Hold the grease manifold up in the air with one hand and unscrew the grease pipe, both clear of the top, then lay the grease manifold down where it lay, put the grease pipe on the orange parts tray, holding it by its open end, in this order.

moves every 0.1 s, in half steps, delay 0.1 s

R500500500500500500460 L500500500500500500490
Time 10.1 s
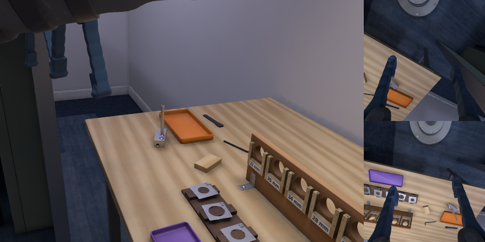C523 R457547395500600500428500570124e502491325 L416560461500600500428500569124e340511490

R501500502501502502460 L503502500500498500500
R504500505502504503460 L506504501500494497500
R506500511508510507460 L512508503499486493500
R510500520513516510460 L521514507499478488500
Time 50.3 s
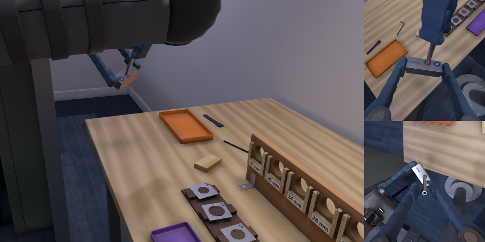C523 R474543453469588536542546422021e499505349 L467561462559579484453518414079e356551478

R498502501455622550500
R498500501455622550500
R500500500456622547500
R500500500456624547500
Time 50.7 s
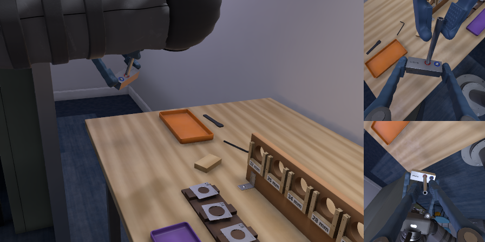C523 R474543453468588535469525408021e499507350 L467561462559579484453518413079e356551478

R500502500456624547500
R498502501455622550500
R498500501455622550500
R500500500464602541500
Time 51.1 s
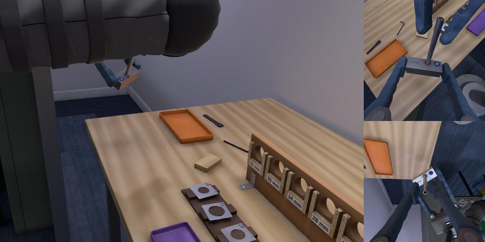C523 R474544453468588535414489450021e498509350 L467561462559579484453518413079e356551478

R500500500477564526500
hold
hold
R500500500500502500479
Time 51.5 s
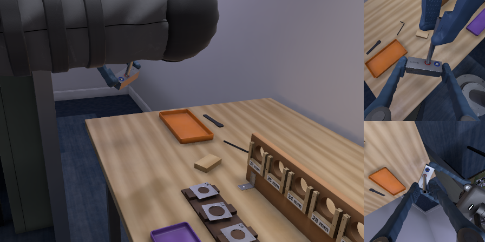C523 R474543453468588535405471486021e498510351 L467561462559579484453518414079e356551478

hold
hold
R500500500500500500500
hold
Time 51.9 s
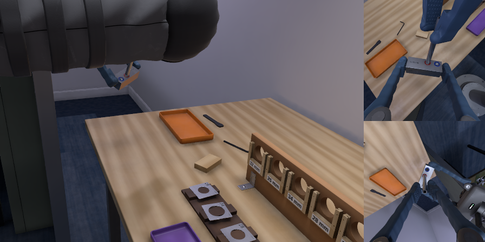C523 R474543453469588535405471487008e498510350 L467561462559579484453518413079e356551478

hold
R500500500507480492500
R500500500520442477500
R500500500533408464500
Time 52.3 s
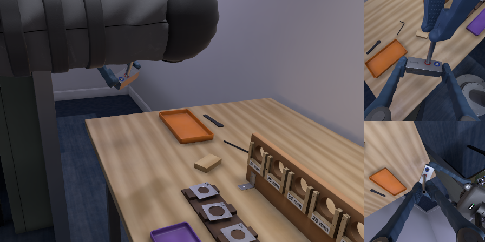C523 R474544453468588535405474481008e498510351 L467561462559579484453517413079e356551478

R500500500541388455500
R502498499543380451500
R502498499543378451500
R502498499545378450500
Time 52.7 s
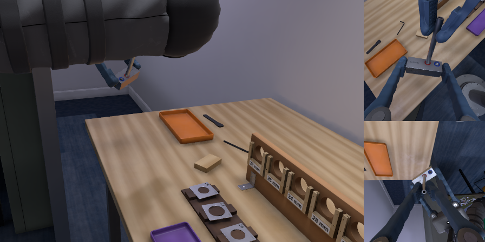C523 R474543453468588535433506426008e499508350 L467561462559579484453517413079e356551477

R502500499543378451500
R502498499545378450500
R503498500545378450500
R503498500545378450500
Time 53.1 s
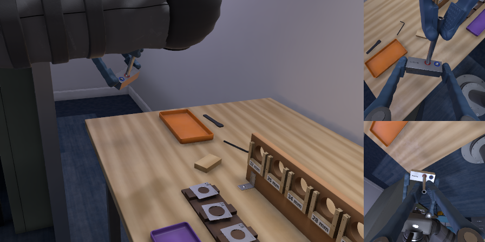C523 R474543453468588535501538407008e499506349 L467561462559579484453517413079e356551477

R503498500545378450500
R503498500545378450500
R503498500545378450500
R503498500545378450500
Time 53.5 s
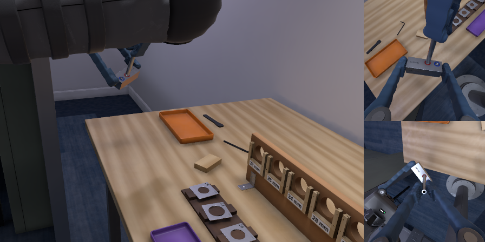C523 R474543453468588535569547445008e499504348 L467561462559579484454517413079e356551477

R503498500545376450500
R501498502543376451500
R501496502543378451500
R501496502545378450500
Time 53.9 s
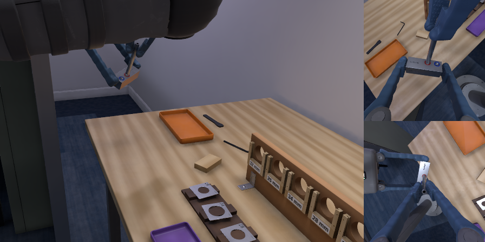C523 R474543453468588535595528516008e499502348 L467561462560579484454517413079e356551477

R500496500545378450500
R500496500545378450500
R501496502545378450500
R501496502543376451500
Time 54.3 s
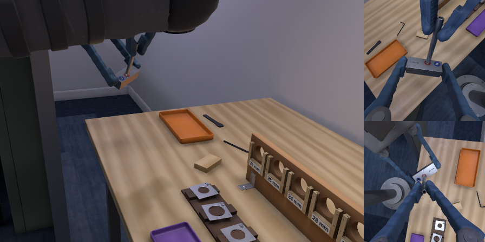C523 R474543453469588535564492577008e499501348 L467561462560579484453517413079e356551477

R501496502544376453500
R502498499544378453500
R502496499546378451500
R502496499545378450500
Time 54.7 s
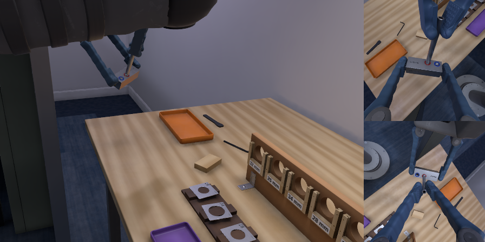C523 R474543453468588535494461592008e499500348 L467561462560579484453517413079e356551477

R502496499545378450500
R502496499536398459500
R502496499523436474500
hold
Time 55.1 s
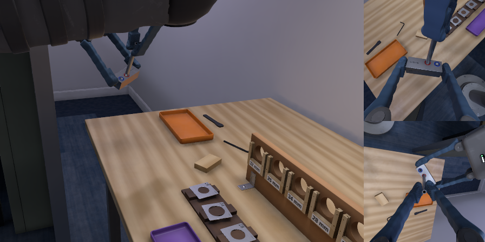C523 R474543453468588535432453557008e499500348 L467561461559579484453518414079e356551477

R502498499503490495500
hold
R502498499
R502498499500500500513
